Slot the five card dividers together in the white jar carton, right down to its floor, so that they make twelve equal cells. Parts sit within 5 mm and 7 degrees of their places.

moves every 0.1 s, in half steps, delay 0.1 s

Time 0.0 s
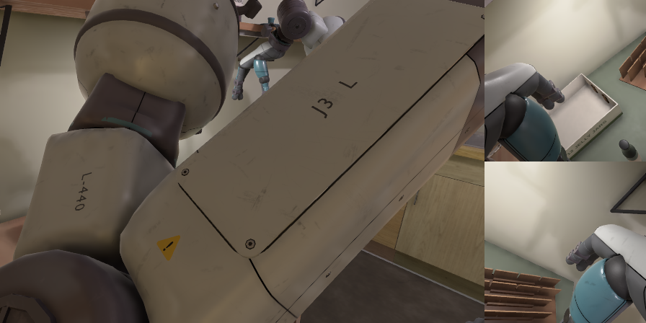C520 R509533488500600500434500575119t521486652i530630654m506630655e630519501 L468530391501600500566500425119t521514652i530370654m506370654e479541276

hold
L508498507t500497501i500503501m500504500e489488498
L516498515t500493501i500507501m500507500e474468495
L518496518t500490501i500510501m500510500e471466500
L514498515t500489500i500511500m500511500e483482506
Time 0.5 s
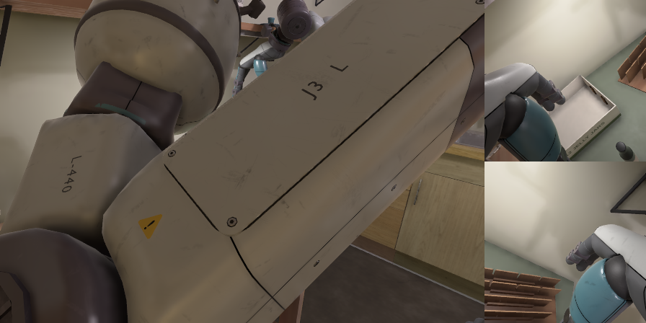C520 R509533488500600500434500575119t521486652i530630654m506630655e630519501 L470529393500600500566500425109t522507653i530378655m506376654e476536276

L508498508t500490500i500510500m500511500
Lt500490500i500510500m500511500
Lt500489500i500510500m500511500
L500500500t500488500i500511500m500511500
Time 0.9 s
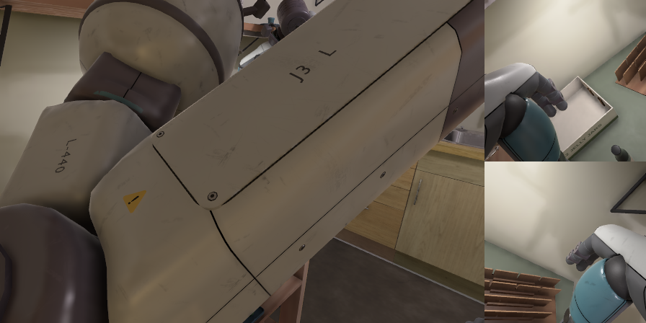C520 R509533488500600500434500575119t521486652i530630654m506630655e630519501 L471529394500600500566500425083t522494653i530391655m506390654e475536277

Lt500488500i500511500m500511500
Lt500489500i500511500m500511500
Lt500490500i500511500m500512500
Lt500491500i500511500m500512500
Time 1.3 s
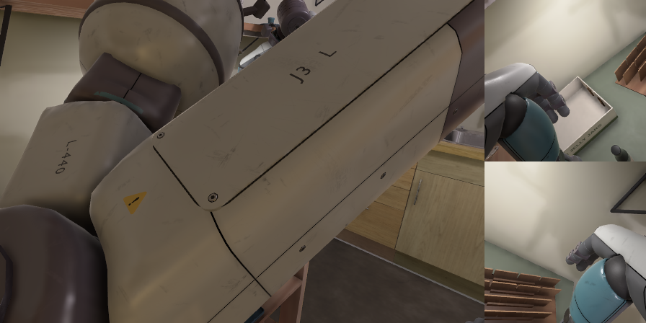C520 R509533488500600500434500575119t521486652i530630654m506630655e630519501 L471529394500600500566500425053t522479653i530406655m506406655e475536277

Lt500491500i500511500m500512500
Lt500491500i500511500m500511500
Lt500491500i500511500m500511500
Lt500490500i500506500m500505500
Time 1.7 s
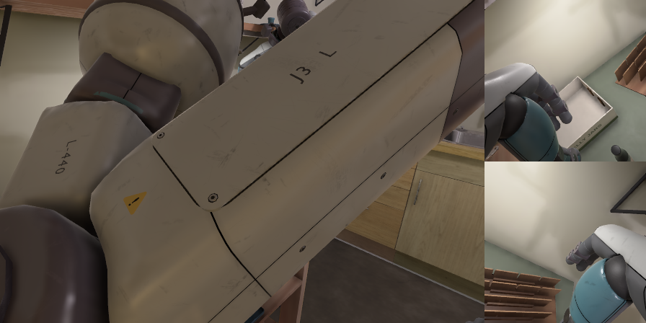C520 R509533488500600500434500575119t521486652i530630654m506630655e630519501 L471529394500600500566500425032t522470653i530418655m506418655e475536277

Lt500490500i500507500m500505500
Lt500499499i500504499m500502499
Lt500493498i500510498m500506499
Lt500499500i500501500m500502500
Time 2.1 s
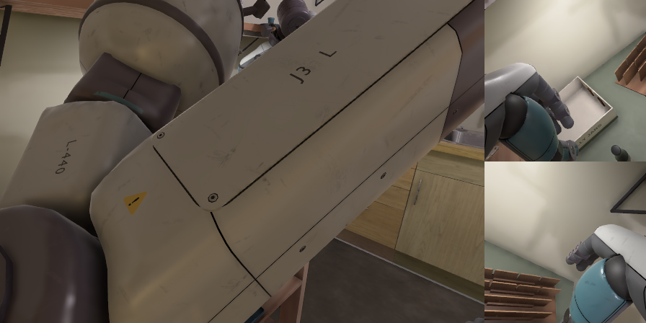C520 R509533488500600500434500575119t521486652i530630654m506630655e630519501 L471529394500600500566500425018t522463653i530426654m506423654e475536277

Lt500498501 B499498500
Lt500499501 B497495500
Lt500494498i500504498m500502499 B494490500
Lt500498500i500499500m499500500 B491485500
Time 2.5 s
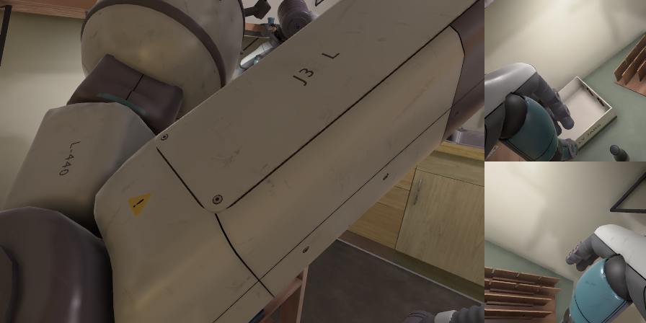C520 R511533488500600500434500575119t521486652i530630654m506630655e632519502 L472529394501600500566499425014t522459653i530426654m506425654e477536277

Li500499500m500500501 B488479500
Lm500499501 B485475500
B482471500
B480468500
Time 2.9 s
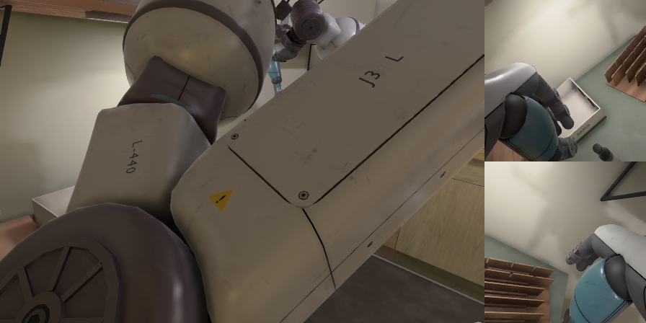C520 R522533490500600500434500575119t521486652i530630654m506630655e643519504 L484529396501600500566499425014t521459653i530425654m506425655e488536279

B479465500
B478463499
B477461499
B476460500
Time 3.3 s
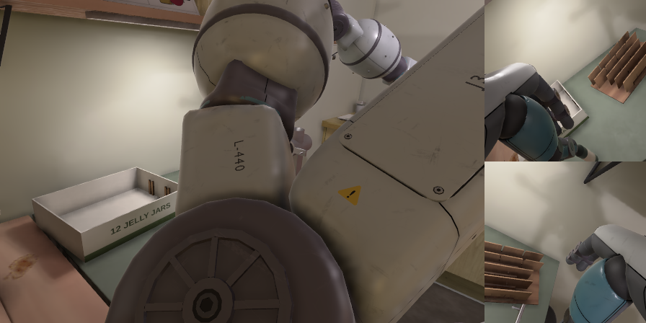C520 R542533494500600500435500576119t521486652i530630654m506630655e660519507 L503529400501600500566499425014t521459653i530425654m506425655e505536283

B476460500
B476460500
B477461500
B478463500
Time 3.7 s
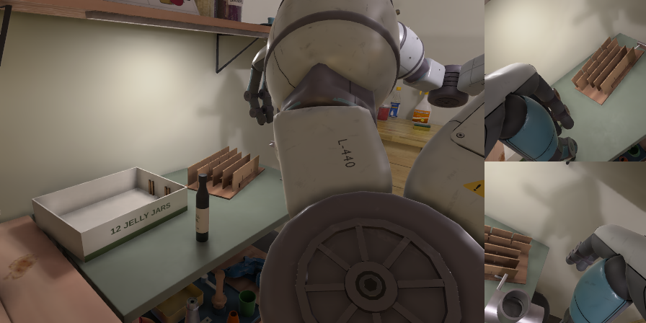C520 R560533497500600500434500576119t521486652i530630654m506630655e678519510 L522529403500600500566500425014t521459653i530425654m506425655e523536286

B479466500
B481469499
B483472500
B486475500
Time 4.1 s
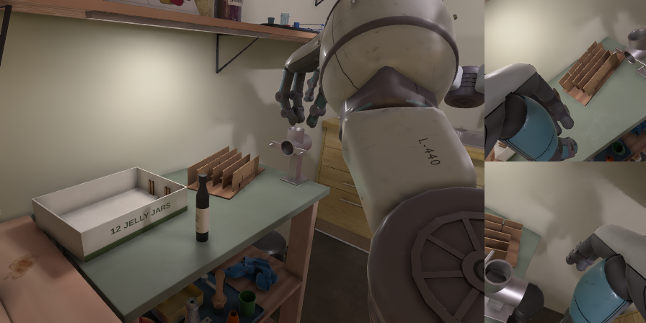C520 R574532500500600500435500576119t521486652i530630654m506630655e694519513 L536529406500600500566500425014t521459653i530425654m506425655e538536289

B488480500
B491485500
B494490500
B497494500
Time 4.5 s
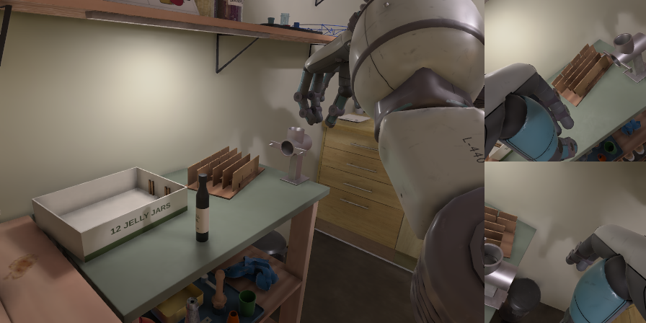C520 R581532501500600500435500576119t521486652i530630654m506630655e701519514 L543529407500600500566500425014t521459653i530425654m506425655e546536290

hold
hold
hold
hold
